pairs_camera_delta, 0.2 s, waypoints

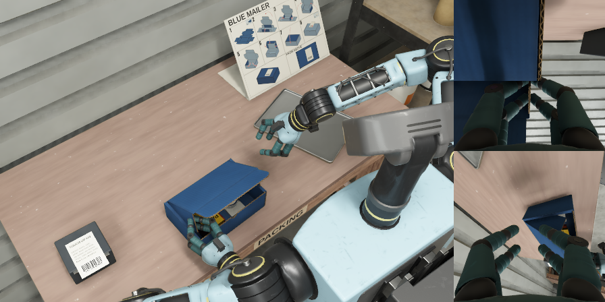R 113 -20 1291, -51 41 76, 20 91 -36, 30, tips 19 -23 131, 19 23 131, -19 23 131, -19 -23 131. L -88 198 1231, -63 -58 51, -77 48 -41, 0, tips 19 7 130, 19 -6 130, -19 -6 131, -19 6 131. Base. Camera 1193, 0 -63 -78

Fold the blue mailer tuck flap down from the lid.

R: position x=-12 y=+6 z=-25 rotation rx=-1.0 ry=+3.4 rz=-11.8 thumb thumb_x=+0 thumb_y=-1 thumb_z=+0 index index_x=+0 index_y=+0 index_z=+0 middle middle_x=+0 middle_y=+0 middle_z=+0 ring ring_x=+0 ring_y=+0 ring_z=+0 | L: position x=+0 y=+0 z=+0 rotation rx=-0.2 ry=-0.1 rz=+0.2 thumb thumb_x=+0 thumb_y=-20 thumb_z=-12 index index_x=+0 index_y=+34 index_z=-26 middle middle_x=+0 middle_y=+35 middle_z=-28 ring ring_x=+0 ring_y=-36 ring_z=-27
